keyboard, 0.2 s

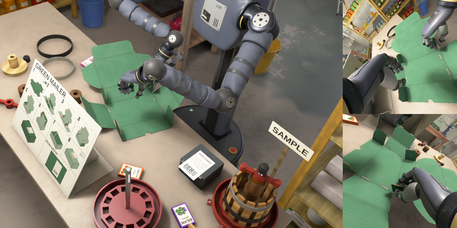R 22 1083 1196, 5 99 -12, -92 0 -39, 9, tips 16 38 122, 21 60 124, 4 63 124, -12 64 122, -27 66 109. L -47 976 1021, -4 100 -2, 67 1 -74, 24, tips 15 -27 124, 22 -66 125, 4 -67 125, -13 -67 122, -27 -69 109. Base. Camera 1140, 7 73 68, 100 -10 0

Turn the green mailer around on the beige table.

R> f1 z10
